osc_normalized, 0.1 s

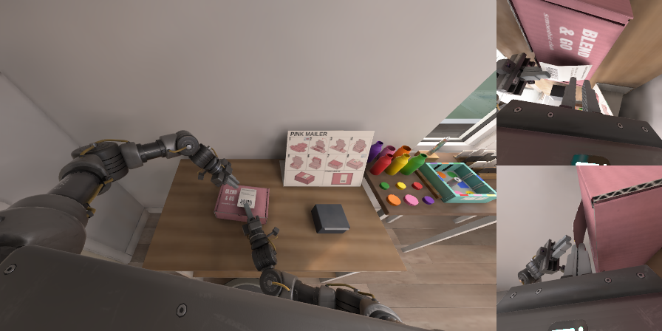R 451 75 99, 88 47 0, 0 0 -100, 0. L 530 139 142, 1 -59 -81, 100 3 0, 13. Base. Camera 127 13 770, 64 11 -76, 17 -99 0

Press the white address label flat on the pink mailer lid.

[0.000, 0.000, 0.000, 0.000, 0.000, 0.000, 1.00, 0.007, -0.079, -0.047, 0.014, -0.009, 0.001, 0.77, 0.000, 0.000, 0.000]
